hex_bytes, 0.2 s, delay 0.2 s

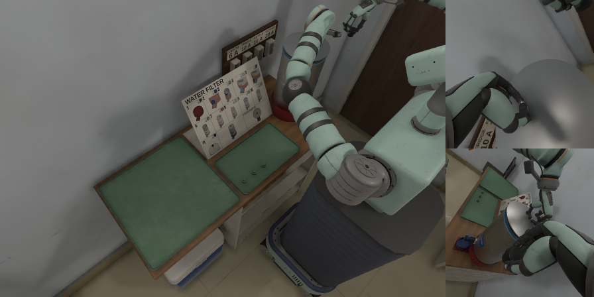R 517 648 997, 0 100 -1, -97 0 -25, 25, tips 14 19 105, 17 56 106, 3 56 105. L 338 692 968, -2 100 8, -4 8 -100, 0, tips 16 -30 90, 16 -45 92, 6 -37 53. Base. Camera 1870, 0 83 55, 100 0 0

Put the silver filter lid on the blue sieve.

800800800800800800E018008008008008008008008008007F48038377C27E5803FF2800800800800800800800800800800800800
